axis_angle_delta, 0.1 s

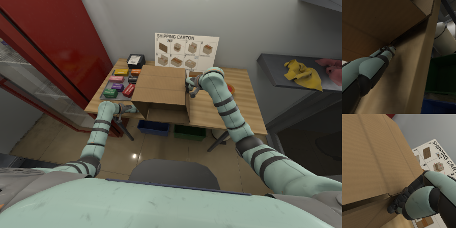R 521 -43 164, 12 7 -99, 84 53 14, 0, tips 10 44 101, 16 31 101, 2 42 106. L 466 269 -26, 12 -12 -99, -67 72 -17, 27, tips 47 -87 62, 37 -125 73, 2 -130 85. Base. Camera 78 7 617, 53 5 -84, 9 -100 0

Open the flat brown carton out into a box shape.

right position: -0.2 4.2 -1.1; rotation: 0.92 -0.17 0.35 0.4; gripper: 0.0; thumb: 0.7 2.6 -1.7; index: -0.1 -1.3 -0.9; middle: 0.3 -1.3 -0.8
left position: -0.1 -0.1 -0.1; rotation: 0.65 0.61 -0.45 0.8; gripper: 2.7; index: -0.3 -0.1 0.0; middle: 0.0 0.3 0.4
base: 0.0 0.0 0.0
